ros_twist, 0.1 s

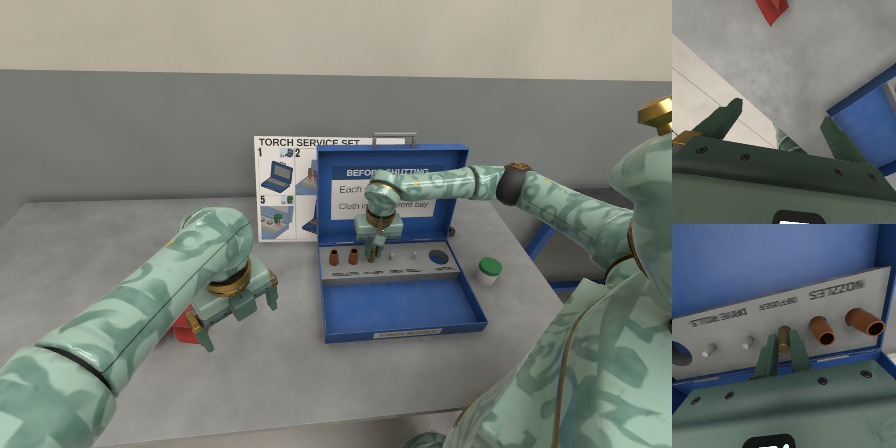R 526 -159 66, 0 -1 -100, 57 82 -1, 17. L 491 226 189, 0 0 -100, 0 -100 0, 110. Base. Camera 193 304 688, 53 -50 -69, -66 -75 5

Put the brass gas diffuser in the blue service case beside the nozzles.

right_twist: {linear: {x: 0.000, y: -0.002, z: -0.050}, angular: {x: 0.00, y: 0.00, z: 0.00}}
right_gripper: {position: 0.011}
left_twist: {linear: {x: 0.000, y: 0.000, z: 0.000}, angular: {x: 0.00, y: 0.00, z: 0.00}}
left_gripper: {position: 0.110}
cmd_vel: {linear: {x: 0.000, y: 0.000}, angular: {z: 0.00}}
